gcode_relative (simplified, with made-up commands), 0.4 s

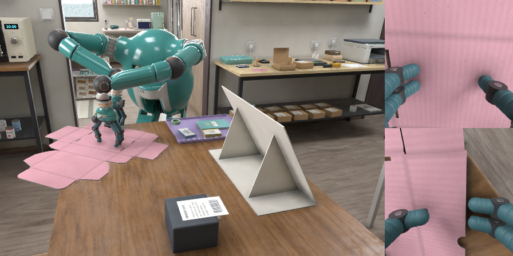R 447 -67 9, 25 -3 -97, -95 16 -26, 42, tips 0 -30 129, 12 29 130, -12 29 130. L 606 -13 18, 1 1 -100, -18 -98 -1, 72, tips 0 45 145, 12 -44 146, -12 -44 146. Base. Camera 1648 544 545, -91 -18 -38, -20 98 2

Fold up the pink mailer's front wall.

T1 G91 G1 X-2.2 Y45.4 Z1.4 A-0.1 B0.6 C0.0 S41.2
T1 M100 (index) 0.0 0.8 1.2
T1 M100 (middle) 0.0 0.5 1.2
T2 G91 G1 X0.0 Y0.0 Z0.0 A0.0 B0.0 C0.0 S70.5
